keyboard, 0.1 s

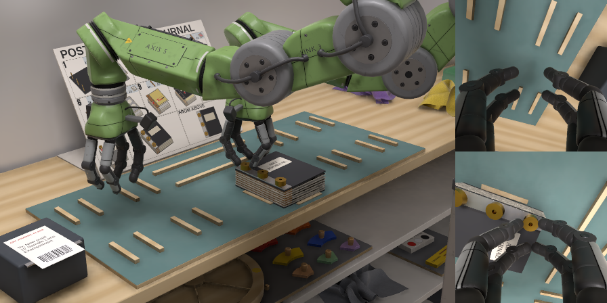R 34 556 1313, 0 100 0, -89 0 46, 19, tips 19 -17 147, 18 17 146, -18 8 143, -18 -7 143. L -209 516 1132, 0 100 0, -48 0 -88, 32, tips 18 24 147, 18 -24 146, -18 -24 147, -18 24 146. Base. Camera 626, -1 38 92, 100 2 0

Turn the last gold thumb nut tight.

R> a3 r2 w1 q12 z3 thumb 0 -1 0 index 0 2 0 middle 0 1 0 ring 0 -2 0
